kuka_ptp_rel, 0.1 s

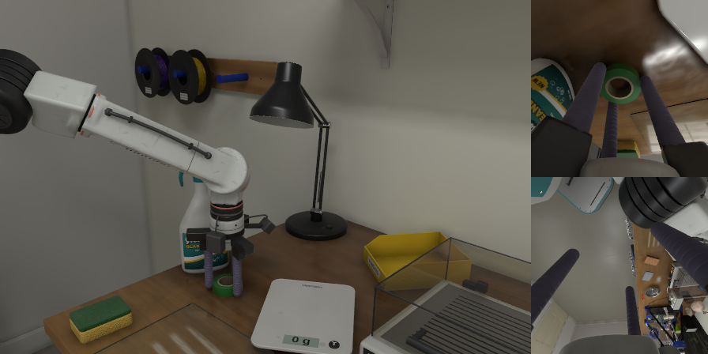R joints 151 6 78 66 93 142 -171, 429 67 519, 0 0 -100, 0 100 0, 116. L joints 117 -12 -31 67 54 -73 -138, 731 328 16, -4 6 -100, 71 -71 -7, 58. Torso joints 605. Camera 946 -500 520, -15 94 -31, 99 15 -1

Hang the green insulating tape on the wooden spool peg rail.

L: PTP_REL {A1 0.18, A2 -0.19, A3 -0.06, A4 0.29, A5 -0.09, A6 0.24, A7 -0.08}
L: GRIP(49.2)
